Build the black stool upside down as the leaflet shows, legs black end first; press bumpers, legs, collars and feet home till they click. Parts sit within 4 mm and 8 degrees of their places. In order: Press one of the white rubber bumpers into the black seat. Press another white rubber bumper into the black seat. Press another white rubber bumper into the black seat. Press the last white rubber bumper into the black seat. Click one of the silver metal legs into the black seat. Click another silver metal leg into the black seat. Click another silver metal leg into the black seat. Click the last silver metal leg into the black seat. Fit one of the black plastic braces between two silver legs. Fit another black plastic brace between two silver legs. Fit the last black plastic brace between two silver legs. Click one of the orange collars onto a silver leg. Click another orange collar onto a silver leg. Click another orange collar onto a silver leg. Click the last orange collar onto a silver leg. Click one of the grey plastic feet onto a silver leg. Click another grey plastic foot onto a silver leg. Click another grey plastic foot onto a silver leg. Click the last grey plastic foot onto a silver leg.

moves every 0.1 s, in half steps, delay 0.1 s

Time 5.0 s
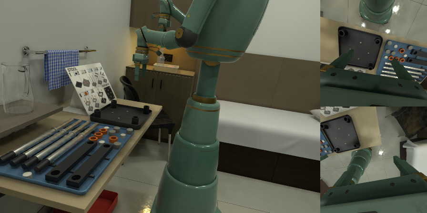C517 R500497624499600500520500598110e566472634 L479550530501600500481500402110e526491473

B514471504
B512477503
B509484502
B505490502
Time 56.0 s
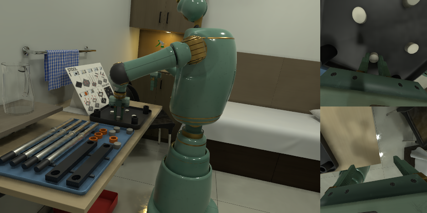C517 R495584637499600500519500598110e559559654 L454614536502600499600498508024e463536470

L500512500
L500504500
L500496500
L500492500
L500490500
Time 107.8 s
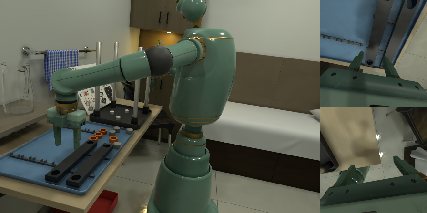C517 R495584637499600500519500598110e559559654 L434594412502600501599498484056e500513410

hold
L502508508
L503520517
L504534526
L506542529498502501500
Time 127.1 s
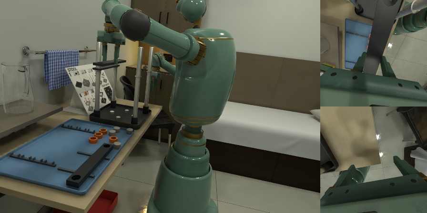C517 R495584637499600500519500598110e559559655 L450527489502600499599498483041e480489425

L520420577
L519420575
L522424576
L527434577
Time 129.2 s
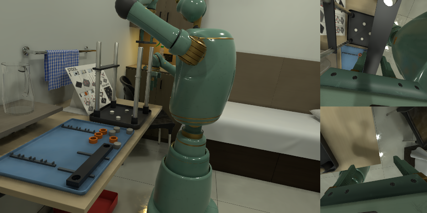C517 R495584637499600500519500598110e559559654 L482505544501600498598498481041e463470479

L501518497
L502518499
L502514499
L500510500
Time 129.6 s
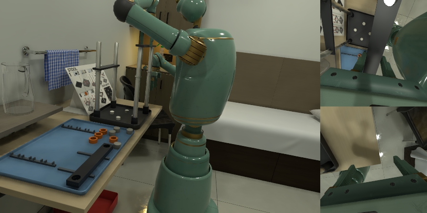C517 R495584637499600500519500598110e559559654 L482509544501600498598498481041e462473479

L500506500
L502502499
hold
hold
L502512499
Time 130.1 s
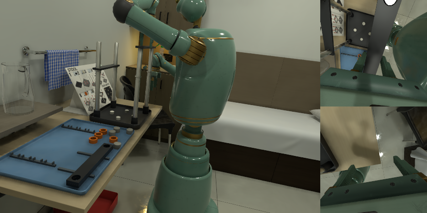C517 R495584637499600500519500598110e559559654 L482510544501600498598498481041e462474479

L500526500
L500542500
L500556500
Re500498500 L502562499e485548502
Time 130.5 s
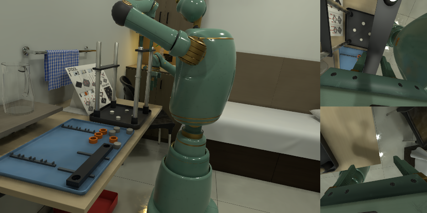C517 R495584637499600500519500598110e559559654 L482516544501600498598498481041e460477479

L502562499e487548501
L502562499e489546502
L502562499
L500558500
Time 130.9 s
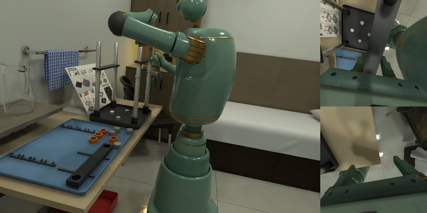C517 R495584637499600500519500598110e559559654 L482530544502600498598498481041e457488479

L500552500
L502540499
L502528499
L500518500
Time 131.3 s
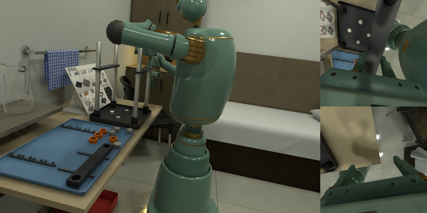C517 R495584637499600500519500598110e559559654 L482542544502600498598498481041e456495478

L500510500
hold
hold
L500502500500500500517
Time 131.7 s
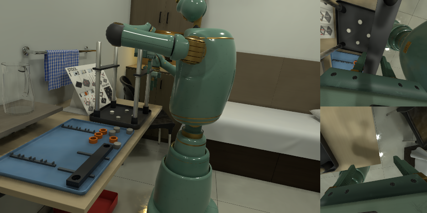C517 R495584637499600500519500598110e559559654 L482545544502600498598498481041e456497478

hold
hold
L502498499
L502494499
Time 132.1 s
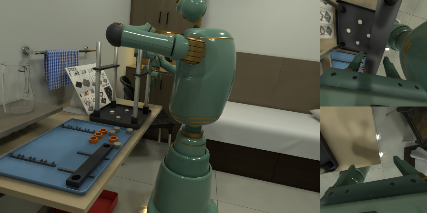C517 R495584637499600500519500598110e559559654 L482545544502600498598498481058e456497478

L502486499
L502468499
L502444499
L502424499
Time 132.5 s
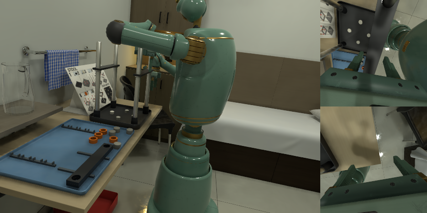C517 R495584637499600500519500598110e559559654 L482540544502600498598498481058e456495478

L502406499
L502396499e516436504
L503392498
L498402489
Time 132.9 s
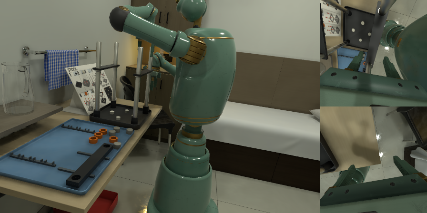C517 R495584637499600500519500598110e559559654 L482518544502600498598498481058e459482479

L486422473
L473446451
L459472427
L450490411
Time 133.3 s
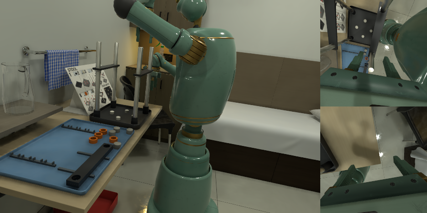C517 R495584637499600500519500598110e559559654 L478503536502600499598498481058e464470472

L445496404498500501500
L444498403
L444500403
L444500403e538512419
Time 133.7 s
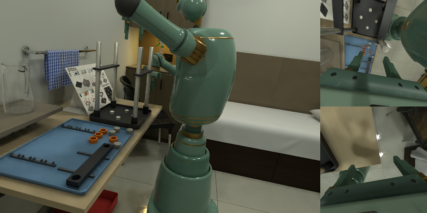C517 R495584637499600500519500598110e559559654 L466503515502600499598498481058e469471450

L445500400e541510429
L446500402497498502497e543508435
L447500403
L451508406
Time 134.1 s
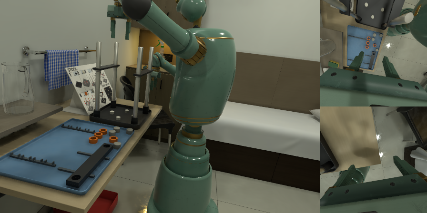C517 R495584637499600500519500598110e559559654 L455503493502600500598498482055e479473434

L460526410
L473546416498498501500
L486566422
L495580426
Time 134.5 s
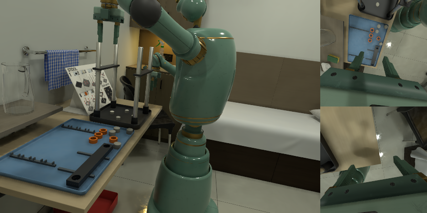C517 R495584637499600500519500598110e559559654 L448510474502600500598498482055e487478423

L498584427
L499584428
L500584430
L500582430500498500500
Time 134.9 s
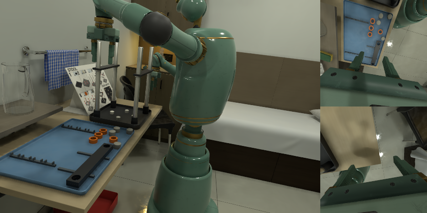C517 R495584637499600500519500598110e559559654 L448529458502600500598498482055e497491412

L500582430
L500584430
L499584428
L499584428
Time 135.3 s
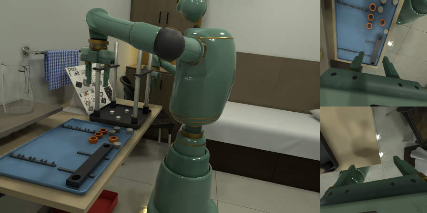C517 R495584637499600500519500598110e559559654 L448548443502600501599498483055e507500406

L500582430
L500582430
L500582430500498500500
L501584432
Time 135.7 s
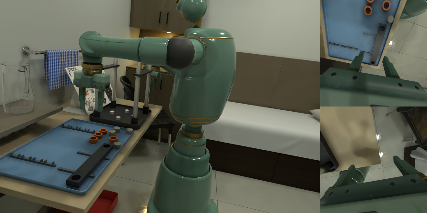C517 R495584637499600500519500598110e559559654 L449567427502600501599498484055e514505404

L502582433
L505578439
L510574450
L513562464
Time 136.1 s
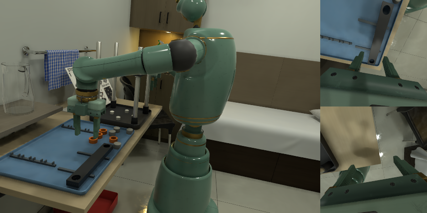C517 R495584637499600500519500598110e559559654 L450586413503600502599498485055e516506404

L511542479
L507522491
L503508498500500500500
hold
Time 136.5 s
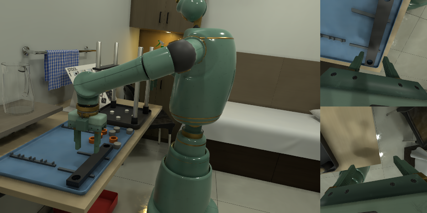C517 R495584637499600500519500598110e559559654 L452594409502600502599498485055e515507404

hold
hold
L502512511
L503530521500502500500
L505546532
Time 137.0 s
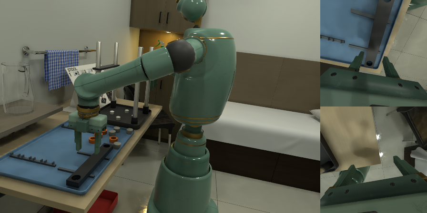C517 R495584637499600500519500598110e559559654 L452596411502600502599498485055e515507404

L506552534500502500500
L505548525
L503542512
L500532504
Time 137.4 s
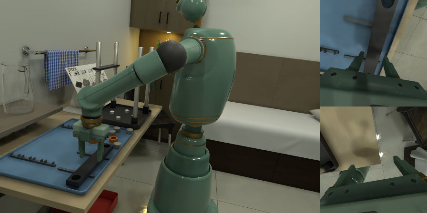C517 R495584637499600500519500598110e559559654 L454607416503600501599497484055e509508406

L501522502
L501510502
L502502499
hold
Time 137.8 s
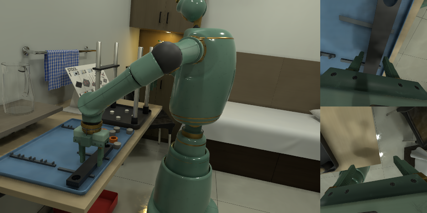C517 R495584637499600500519500598110e559559654 L454611417503600501599498484055e506509407

L502500499500500500460
L500500500500500500460
L500498500500500500460
L500498500500500500490
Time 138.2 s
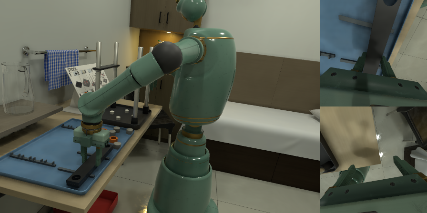C517 R495584637499600500519500598110e559559654 L454611417503600501599498484041e506509407

L500498500500500500490
L500498500500500500490
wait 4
L500488500
L500474500
L502456503
L501438509500496500500
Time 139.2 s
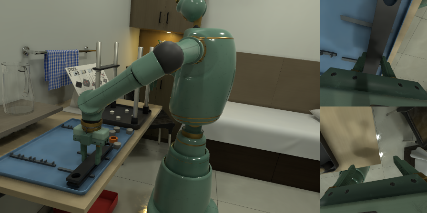C517 R495584637499600500519500598110e559559654 L454608417503600501599498484041e508509406

L503428524500490500500
L504424542500484500500
L506422561500478500500
L507422575500474500500
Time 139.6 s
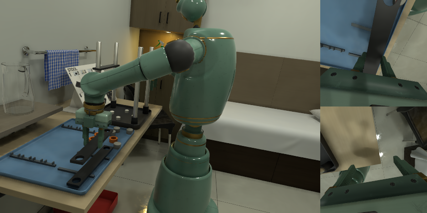C517 R495584637499600500519500598110e559559654 L454593422502600501600498490041e515507404

L506422580500472500500
L506420580501470502500
L506420580503470501500
L509420581502472499500
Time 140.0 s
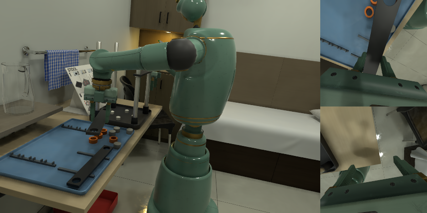C517 R495584637499600500519500598110e559559654 L455576439501600500599499511041e515506404

L507420582502472499500
L507420582503472501500
L507420582503472501500
L509420581502472499500
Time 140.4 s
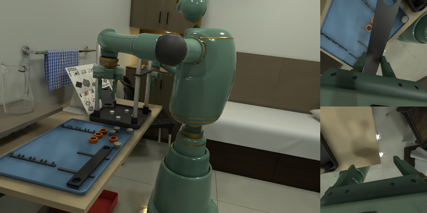C517 R495584637499600500519500598110e559559654 L456558456500600501595499532041e508503406

L510420583502472499500e435464532
L508420584502472499500e437458540
L509420581502472499500e437454547
L509420581502472499500
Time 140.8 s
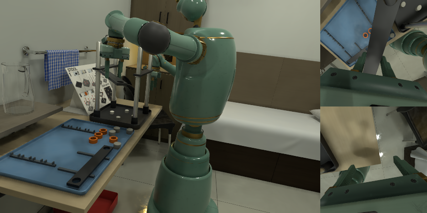C517 R495584637499600500519500598110e559559654 L457541473500600500585500552041e494496413

L509420581502474499500
L509420581502474499500
L509422578500472500500
L509420578501472502500
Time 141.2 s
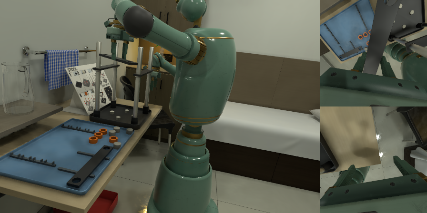C517 R495584637499600500519500598110e559559654 L458523491501600500572500569041e481485425

L510422580503472501500
L510426580502474499500
L511438584502476499500
L510454592502478499500
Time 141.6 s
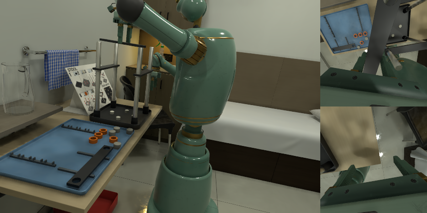C517 R495584637499600500519500598110e559559654 L459506508501600499556500583041e472473442

L510478599500480500500
L510496603500484500500
L511506608503486501500
L510508610503484501500
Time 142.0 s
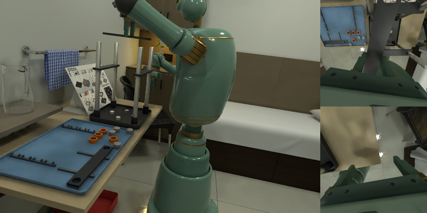C517 R495584637499600500519500598110e559559654 L461500530501600498542501591041e466467463

L510510610502484499500
L510510610502484499500
L509510609501486502500
L509510604501486502500
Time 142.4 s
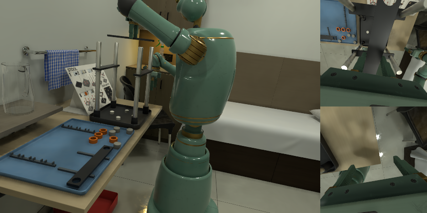C517 R495584637499600500519500598110e559559654 L463501555502600498530501595041e465467487

L510508594503486501500
L507506578503490501500
L502504555501494502500
L501504532501496502500
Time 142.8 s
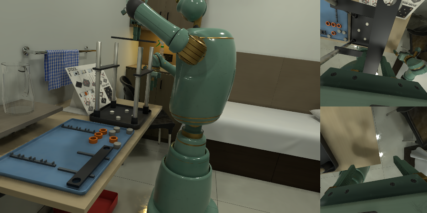C517 R495584637499600500519500598110e559559654 L464503576502600498520501598041e470467508

L500502512
L498500501
L499498498
hold
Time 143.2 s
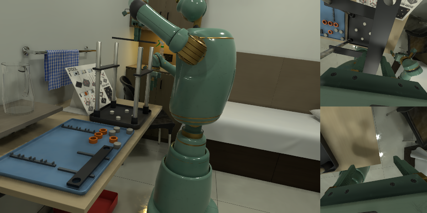C517 R495584637499600500519500598110e559559654 L464503580501600499518501598041e472467512

hold
L500506500
L500512500501500502500
L500518500
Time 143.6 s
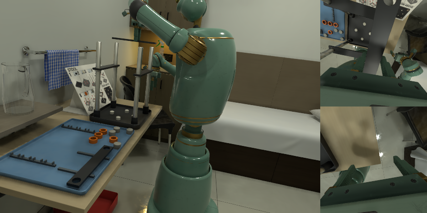C517 R495584637499600500519500598110e559559654 L464504580501600499518501598041e472468512

L500518500
L502516499
L502512499
L500510500
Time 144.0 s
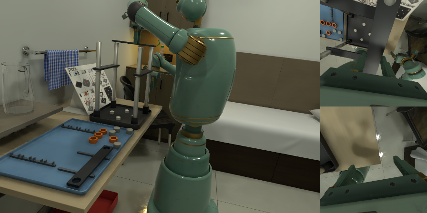C517 R495584637499600500519500598110e559559654 L464509580501600499518501598041e470470512

L500506500
hold
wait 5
L501500497
hold
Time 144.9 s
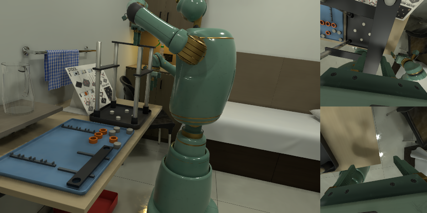C517 R495584637499600500519500598110e559559654 L464510580501600499518501598041e470471512

hold
L502514499e492520498
L502532499e486532499
L499550498e483536494
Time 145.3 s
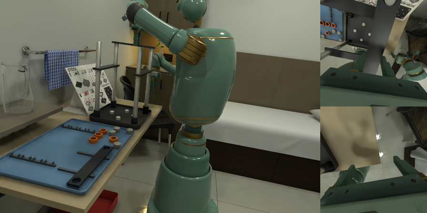C517 R495584637499600500519500598110e559559654 L465511580501600499519501598041e469473511

L499562498
L501568497
L501570497
L499568498
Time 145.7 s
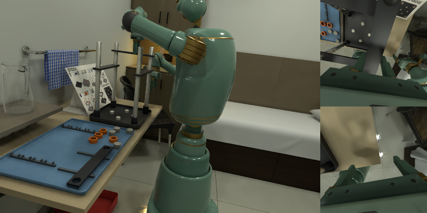C517 R495584637499600500519500598110e559559654 L465525580500600499519501598041e465482510

L502564499
L502552499
L499536498
L499522498
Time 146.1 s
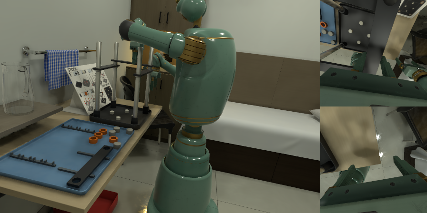C517 R495584637499600500519500598110e559559654 L465539580501600499519501598041e462491510

L501512497
hold
hold
hold
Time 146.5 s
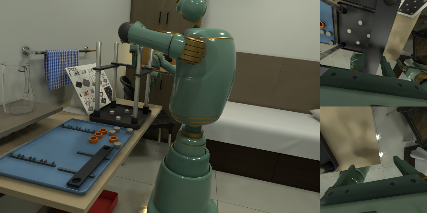C517 R495584637499600500519500598110e559559654 L465542580501600499519501598041e462494509

L500502500500500500517
hold
hold
L502498499
L502494499
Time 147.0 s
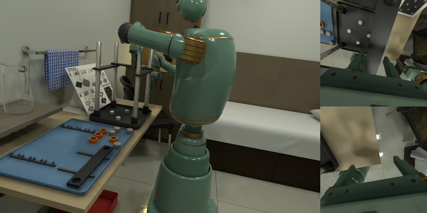C517 R495584637499600500519500598110e559559654 L465543580501600499519501598058e462494509

L500486500
L500474496500498500500
L497460488
L490458468500494500500
